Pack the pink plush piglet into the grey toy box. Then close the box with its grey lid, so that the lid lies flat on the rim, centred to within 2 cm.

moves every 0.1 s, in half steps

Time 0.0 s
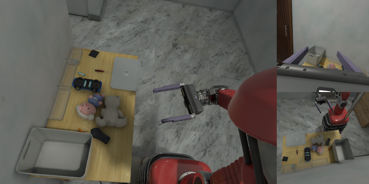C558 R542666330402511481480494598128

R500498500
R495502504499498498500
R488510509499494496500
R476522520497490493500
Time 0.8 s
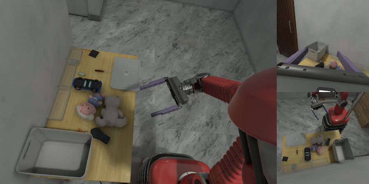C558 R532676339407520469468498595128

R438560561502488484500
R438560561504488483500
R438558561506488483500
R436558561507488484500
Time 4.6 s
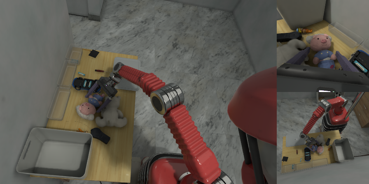C558 R463759371442567452436500577115

R483520485
R490510491
R494502496
hold
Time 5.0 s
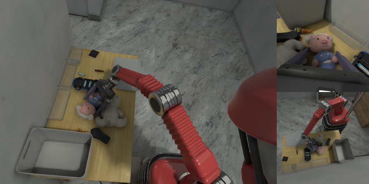C558 R462761370442567453437500577115

hold
R500498500500500500495
hold
hold
R501496497500500500495
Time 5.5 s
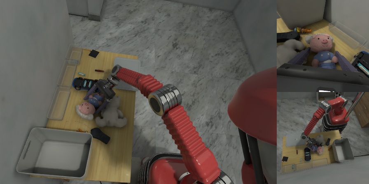C558 R462761370442567453437500577108

R501496497500500500495
R500498500500500500495
R500498500500500500495
R500498500500500500495
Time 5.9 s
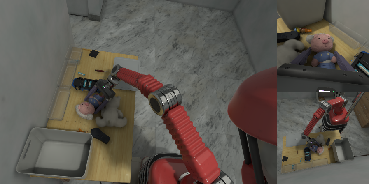C558 R462761370442567452436500577098

R499498498500500500495
R499498498500500500495
R500498500500500500495
R500496500500500500495
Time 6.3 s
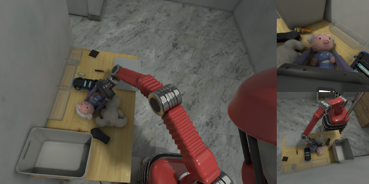C558 R462761370442567452436500577089

R500498500500500500495
R499498498502500499495
R500498500502500499495
R500496500500500500500
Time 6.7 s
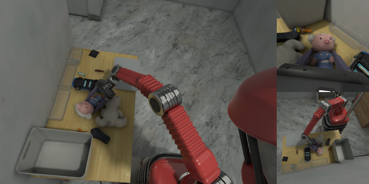C558 R461761370443567453436500577082

R500498500500500500495
hold
R499498498500500500495
hold
